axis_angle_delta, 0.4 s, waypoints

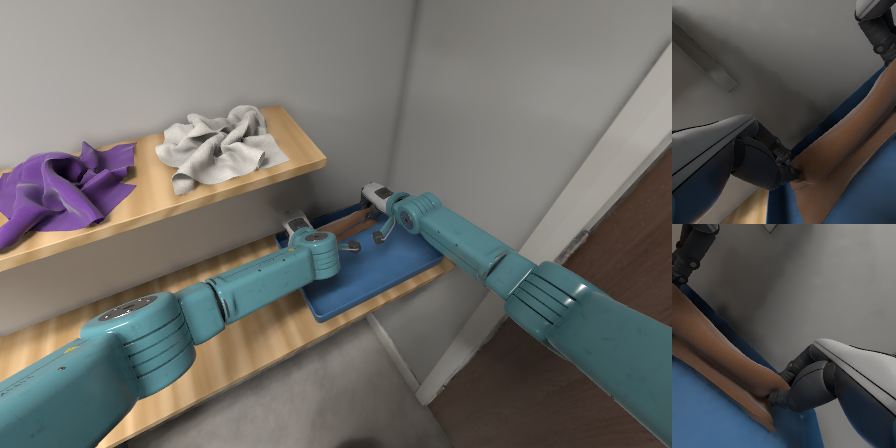R 682 -157 39, 36 9 -93, 86 34 37, 0, tips 15 35 126, 22 51 126, 4 49 127. L 609 32 41, 35 14 -93, -86 -34 -38, 0, tips 16 -36 125, 22 -51 126, 4 -49 126. Base. Camera 125 -9 612, 67 -8 -74, -12 -99 0

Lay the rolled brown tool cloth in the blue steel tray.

right position: 1.0 0.1 -1.0; rotation: 0.34 -0.94 0.00 4.2; thumb: 0.3 3.1 -1.3; index: -0.4 -1.9 -0.9; middle: 0.1 -1.1 -0.6
left position: 1.0 0.1 -1.1; rotation: 0.37 -0.93 0.01 4.2; thumb: 0.3 -3.0 -1.3; index: -0.3 2.0 -1.0; middle: 0.1 1.1 -0.6
base: 0.0 0.0 0.0
